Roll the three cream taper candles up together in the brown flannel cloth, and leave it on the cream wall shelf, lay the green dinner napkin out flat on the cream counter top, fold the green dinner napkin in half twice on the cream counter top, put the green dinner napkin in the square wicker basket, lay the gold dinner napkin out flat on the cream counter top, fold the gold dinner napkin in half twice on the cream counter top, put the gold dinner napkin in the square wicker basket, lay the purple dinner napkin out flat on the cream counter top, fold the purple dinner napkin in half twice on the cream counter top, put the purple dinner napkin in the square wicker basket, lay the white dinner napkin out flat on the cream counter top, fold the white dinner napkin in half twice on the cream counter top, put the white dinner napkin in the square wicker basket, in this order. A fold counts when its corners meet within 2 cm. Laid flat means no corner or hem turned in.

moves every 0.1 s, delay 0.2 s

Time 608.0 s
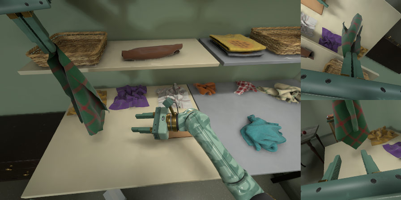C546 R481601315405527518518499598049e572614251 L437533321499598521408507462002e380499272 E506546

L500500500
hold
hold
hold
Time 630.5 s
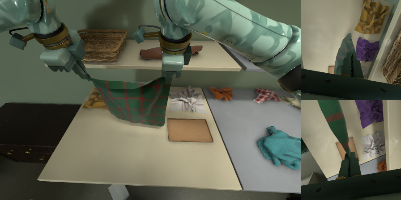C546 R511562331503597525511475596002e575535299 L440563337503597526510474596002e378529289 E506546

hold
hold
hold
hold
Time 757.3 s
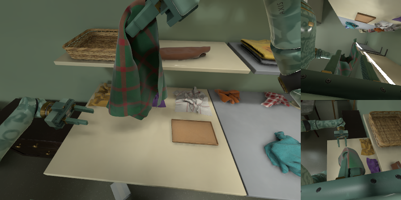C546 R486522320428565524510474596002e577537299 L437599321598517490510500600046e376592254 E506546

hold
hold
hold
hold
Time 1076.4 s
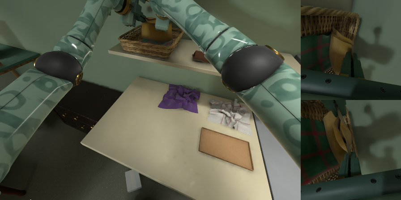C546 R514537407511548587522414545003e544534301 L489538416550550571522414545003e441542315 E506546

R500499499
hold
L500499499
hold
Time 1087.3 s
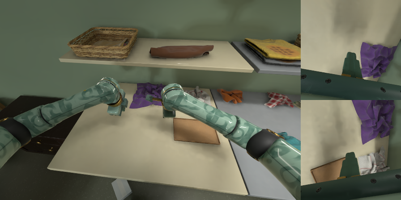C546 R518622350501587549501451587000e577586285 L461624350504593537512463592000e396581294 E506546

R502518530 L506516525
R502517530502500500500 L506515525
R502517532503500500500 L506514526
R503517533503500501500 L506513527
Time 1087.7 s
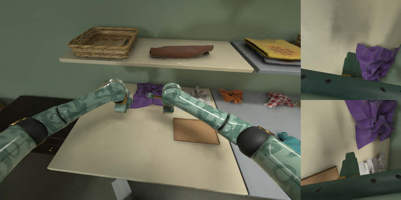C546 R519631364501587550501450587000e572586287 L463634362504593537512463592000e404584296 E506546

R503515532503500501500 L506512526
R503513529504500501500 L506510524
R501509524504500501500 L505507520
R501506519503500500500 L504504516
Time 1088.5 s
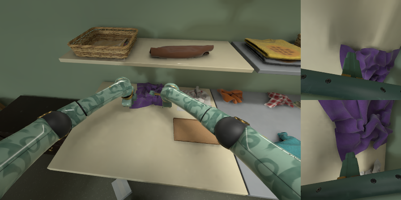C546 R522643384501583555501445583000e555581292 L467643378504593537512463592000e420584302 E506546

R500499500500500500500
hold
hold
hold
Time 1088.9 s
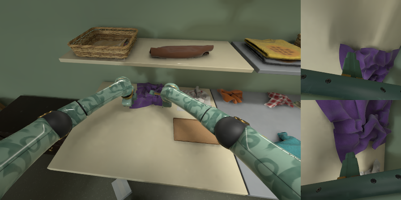C546 R522642384501583556502444583000e555581292 L467643379505593537511463592000e420584302 E506546

hold
R500499500
L501499500
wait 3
R501501500 L500502499
R502504501 L500504499
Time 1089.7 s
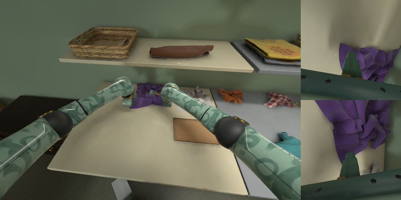C546 R522642384501583556502444583000e555581292 L467642379505593537511463592000e420584302 E506546

R503506501 L501507500
R503508501 L501508500
R502508501 L501508499
R501507500 L500508499
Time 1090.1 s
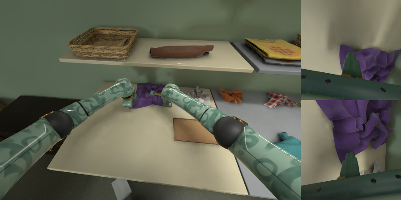C546 R523644385501583556502444583000e554581292 L467645379505593537511463592000e421585302 E506546

R501506500 L500507499
R501506500 L500506500
R500504500 L500504500
R500504499 L500503499
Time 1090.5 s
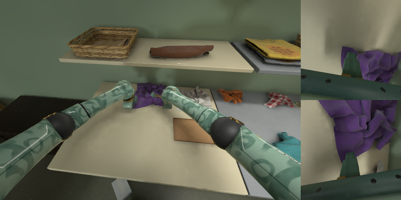C546 R523648385501583556502444583000e552581292 L467648379505593537511463592000e422586302 E506546

hold
L500501500
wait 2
R500503498
R500502497 L499501499
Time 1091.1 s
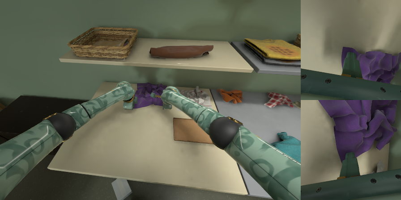C546 R523648386501583556501444583000e551581292 L467649379505593537511463592000e423586302 E506546

R499502494498500500500 L496501498
R499502490 L493501496
R498502487497501500500 L490501494499500500500
R497502484496502500500 L487501492498500501500
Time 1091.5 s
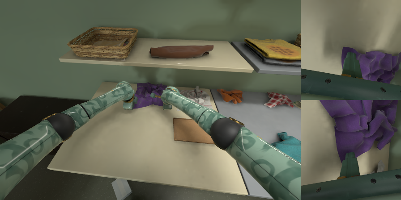C546 R523648385501583556501444583000e552581292 L467649378505593537511462592000e422586301 E506546

R497502482496502500500 L485501491
R496502480496501500500 L484501490498500500500
R496502480496501501500 L484501489
R496502480496502501500 L485501490
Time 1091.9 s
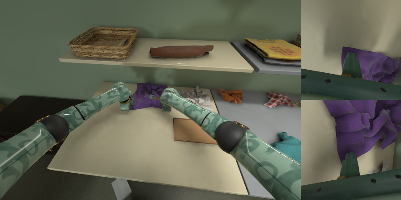C546 R521648379502585552503448585000e557584290 L462649375504593536511464593000e416587299 E506546

R497502481496502500500e508504497 L487502490498500500500
R496502482496501500500 L488502490
R496502483496501500500 L488502490
R495502482496501500500 L488502490498500501500
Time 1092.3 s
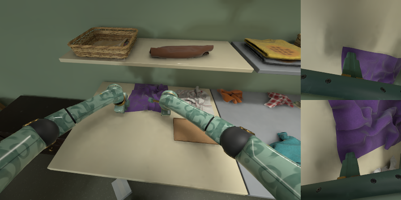C546 R520648371503588548505452587000e561587288 L456649371504594534511466593000e410587297 E506546

R495502482496501500500 L488502490
R496502482495501500500 L488502489
R496502482495501500500 L490502488498500500500
R496502481496502500500 L490502486
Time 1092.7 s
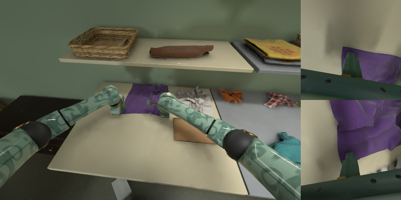C546 R517648364503590544506456590000e563589286 L451649367504594533512467594000e404587294 E506546

R496502478496502501500 L491502483498500500500
R496502475495501501500 L491502480498500500500
R496502474495501500500 L491502477497500500500
R495502473495501500500 L492502474
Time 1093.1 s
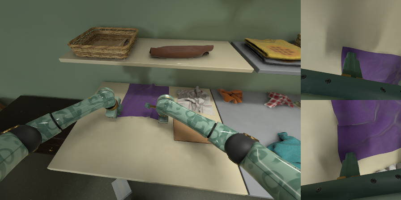C546 R516648356503592539509461592000e565592284 L447649362504595531512469594000e399587291 E506546

R496502473496501500500 L492502474497500501500
R497502475496502500500 L493502476
R498502481496501500500 L495502482498500500500
R498502487496501500500 L496502488498500500500
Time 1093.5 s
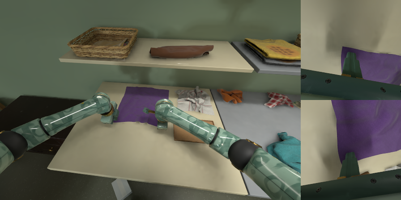C546 R513648345503594533510466594000e567595281 L444649352503596528512472595000e392587286 E506546

R499502493 L498502493498500500500
hold
hold
hold
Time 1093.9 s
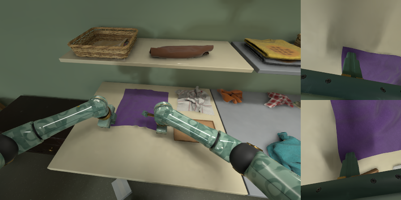C546 R512649339504595530512470595000e568597279 L442649346503596526512473596000e388586283 E506546

R500502495499500500500 L499502496499500500500
R500502491 L498502492
R500502486498500500500 L496502487498500500500
R499502483 L495502483
R499502480498500500500e507503495 L495502481498500500500
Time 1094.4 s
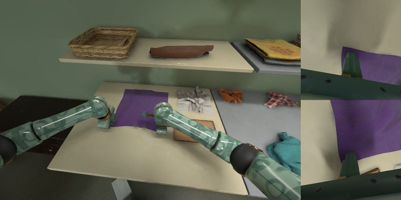C546 R512649337504596529512471595000e568597278 L442649345503597526512474596000e387586283 E506546

R499502479497500500500 L495502480497500501500
R499502480497500500500 L496502480
R499502480497500501500 L497502480498500500500
R499502479497500500500 L497502479497500500500
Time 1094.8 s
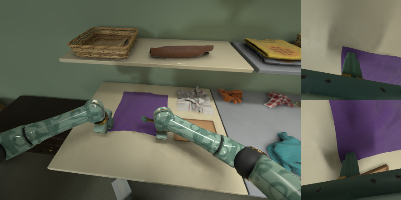C546 R512649330503596526512473596000e570598277 L440649337503597523512477597000e384585280 E506546

R498502477496500500500 L496502478
R498502477496500500500 L497502477497500500500
R499502477497500500500 L497502477
R499502477497500500500 L497502477498500500500
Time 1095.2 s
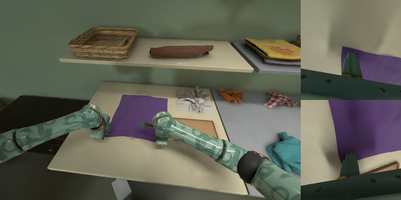C546 R511649321503597523512477597000e572600274 L438649329502598521512479597000e380583276 E506546

R498502477496500500500 L496502477497500500500
R498502477496500501500 L496503478
R498502478497500501500 L497503479497500501500
R498502478497500500500 L498503477497500501500
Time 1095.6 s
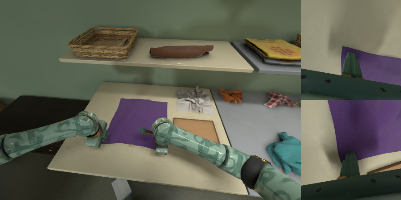C546 R510649312502598519512481598000e573602271 L437649319502598518512482598000e376581272 E506546

R498502477497500500500 L498503477497500500500
R498502476496500500500 L497503477497500500500
R498502475496500500500 L497503476496500500500
R498502475497500500500 L497503475496500500500
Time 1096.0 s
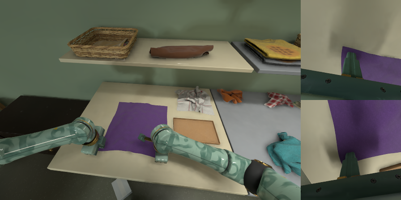C546 R509649303501599515512485598000e574604268 L436649311502599515512485598000e373580269 E506546

R498502476497500500500 L497503475497500500500
R498502477497500500500 L497503477497500501500
R498502478497500500500 L497503479497500501500
R498501481497500500500 L498503481497500500500
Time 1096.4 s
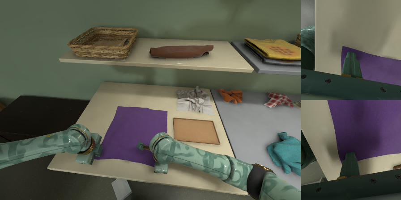C546 R508649293501599511512489599000e575606266 L434649301502599511512489599000e370577265 E506546

R498501483497500500500 L499503484497500500500
R499501487 L499503488497500500500
R500501492498500500500 L499503491
R500501496 L499503495
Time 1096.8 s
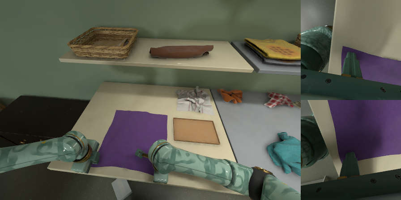C546 R506649285501600507512493599000e575607264 L434649293501600508513492599000e369576263 E506546

L499503498499499500500
hold
hold
R500497499 L500499499
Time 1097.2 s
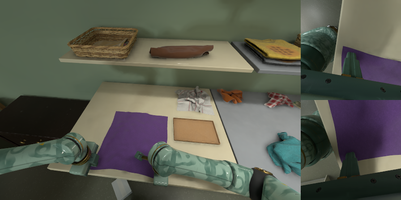C546 R506649284501600505512495599000e575607264 L433649291501600506512494599000e368576263 E506546

R500493500e500500501 L500494500
R501488501 L501488501
R501486502500500500510 L501485503500501500510
R502488506500500500509 L501486507499500500509
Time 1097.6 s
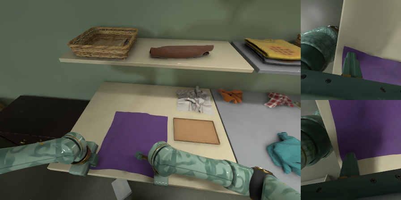C546 R507648283501600505512495599000e575607264 L433648291501600505512495599000e368575263 E506546

R503490512499500500505 L501489512499500500504
R506491520 L503491520
R507491527499500500511 L504490527499500500507
R508491532498500500500e501491510 L504490533
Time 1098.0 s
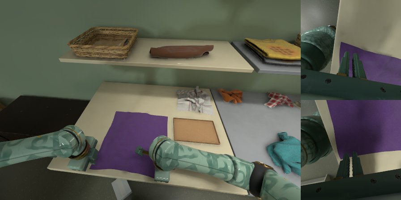C546 R507643286501600505513495599010e575604268 L434643294501600505512495599014e368573265 E506546

R509491536498500500507e500491510 L504491536498500501507
R509492537e499491511 L504492537
R509493536499500500507e498491511 L504492536499500500507
R508493533e497492510 L504493533499500500500
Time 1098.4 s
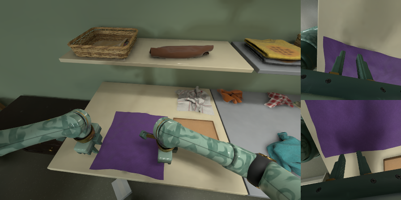C546 R511639300500600502513498599028e576600273 L436639308500600502512498599028e373575272 E506546

R507494529499500500507e496493508 L503494529499500500507
R505496521 L502496521
R503498513 L502497513500500500500
R502499506 L501499506
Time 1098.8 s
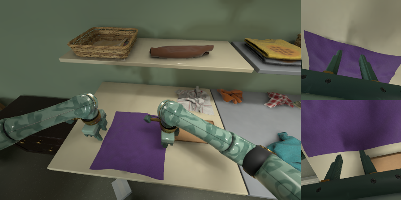C546 R515636314500600500513500599042e575596277 L437636322500600500512500599042e379577280 E506546

hold
hold
hold
hold
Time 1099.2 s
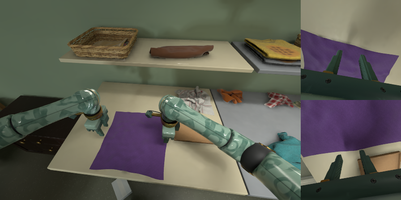C546 R516636318500600500512500599042e574595278 L438636326500600500512500599042e381577283 E506546

hold
hold
hold
R500500500 L500500500
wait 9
R500505499 L500505499
R500510499 L500510499
R500516498 L500517499
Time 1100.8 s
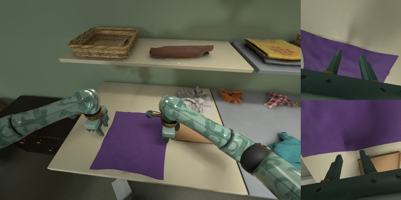C546 R516636318500600500512500599042e574595278 L438636326500600500512500599042e381577282 E506546

R500519499 L500521500
R500520499 L501521500
R500518499 L501518499
R500513499 L500513499
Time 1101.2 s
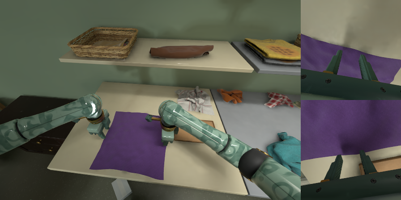C546 R516643318500600500512500599042e573598276 L438644326500600500512500599042e382580281 E506546

R500510499 L500510499
R500507499 L500507500
R500504500 L500505500
R500503500
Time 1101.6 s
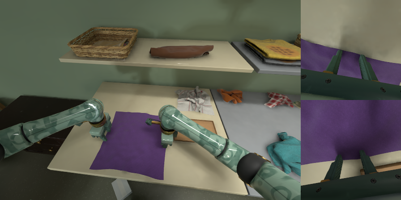C546 R516649317500600500512500599042e572601273 L438650326500600500512500599042e384583280 E506546

hold
hold
R500503500500500500490 L500502500500500500491
R500503500500500500490
R500503500500500500494
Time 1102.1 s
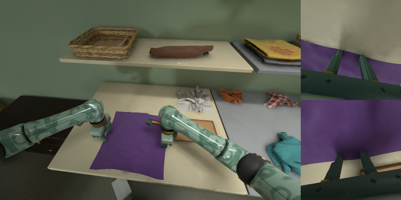C546 R516649318500600500512500599042e572601273 L438650326500600500512500599042e384584281 E506546

R501503500500500500504 L500502500500500500503
R501503500500500500496 L500502500500500500497
hold
hold
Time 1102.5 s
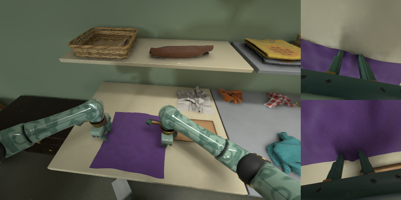C546 R516649318500600500512500599035e572601273 L438650326500600500513500599036e384584281 E506546

hold
R501503499500500500493 L500502500500500500492
hold
L500502500500500500503
hold
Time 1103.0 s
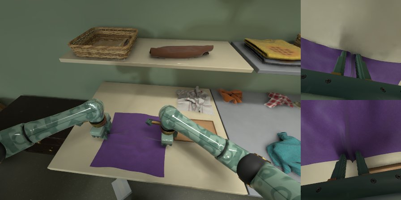C546 R516649318500600500512500599023e572601273 L438650326500600500513500599023e384584281 E506546

R501503500499500500495 L500502500500500500494
hold
hold
L500502499500500500491
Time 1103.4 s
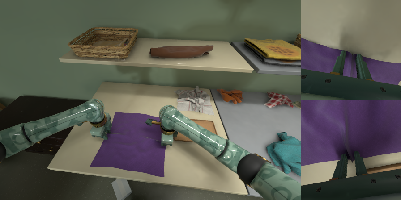C546 R516649318500600500512500599018e572601273 L438650327500600500513500599026e384584281 E506546

hold
L499502500500499500503
R501503499500500500494 L499502500500499500497
L500502499500500500500
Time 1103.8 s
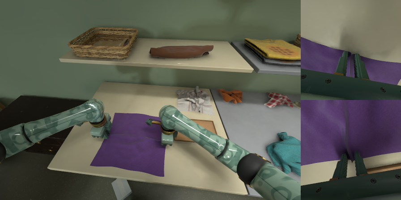C546 R516649318500600500512500599018e572601273 L438650326500600500513500599017e384584281 E506546

hold
hold
R500503500500500499496 L500502500500500500495
hold
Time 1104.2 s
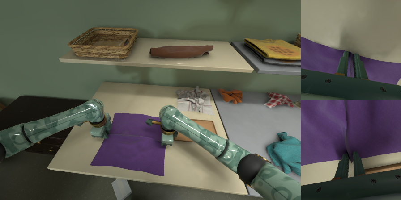C546 R516649318499600500512500599012e572601273 L438650326500600500512500599014e384584281 E506546

R501503500499501500495 L500502500500500500495
hold
R501503500500500500500
hold
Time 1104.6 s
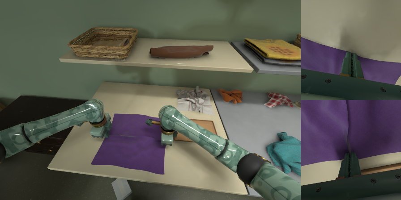C546 R516649318500600500512500599002e572601273 L438650327500600500512500599002e384584281 E506546

hold
R501498499 L500498499
R501493499 L500493499
R500485500e500497504 L500485500
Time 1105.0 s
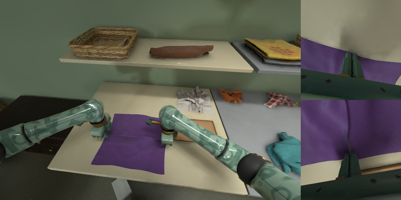C546 R516649318500600500512500599002e572601273 L438650327500600500512500599002e384584281 E506546

R500479500 L500480500
R500477500500501500500 L500477499500501500500
R500477500 L499477500
R500477501 L499477501
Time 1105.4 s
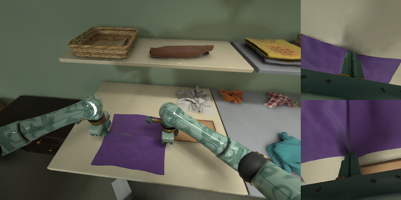C546 R516644317500600500512500599002e573600274 L438644326500600500512500599002e382581281 E506546

R500478502501500499500 L500478501501500500500
R500477503502500499500 L500477503502500500500
R500476504502499500500 L500476504503500500500
R500476506503499500500e501487510 L500476505503500499500
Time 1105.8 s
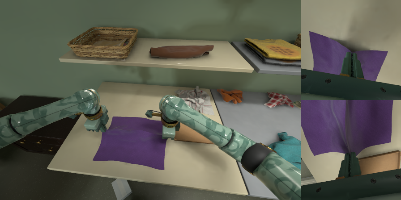C546 R516634318500600501513499599002e575594279 L438634326500600501513499599002e380576283 E506546

R500476508503500500500e500487510 L499476506503500499500
R499477508503500500500e500485511 L499476508503499500500
R500478509503500499500e500485511 L500478509503499500500
R501481510503500499500 L501481509503500500500
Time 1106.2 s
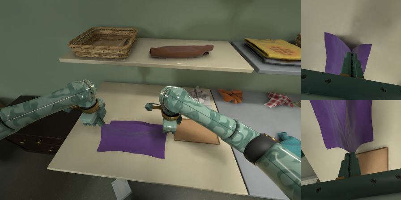C546 R516623321500600505513495599002e576588284 L438624329501600505513494599002e379572284 E506546

R501482510503500500500 L501482509503500500500
R501484513504500500500 L501484512504500499500
R502485516506500500500 L502485515505500499500
R502487520507500499500 L503486520506500499500
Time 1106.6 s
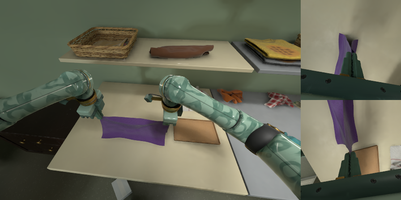C546 R516615325501600510512490599002e576582288 L438615333501599510512490599002e379568286 E506546

R502487523507500499500 L503487523507500499500
R502488523507500499500e492499502 L502488524507500499500
R503490521507500499500e493502501 L502489521507500500500
R502493516506500500500e495503500 L502492516507500500500
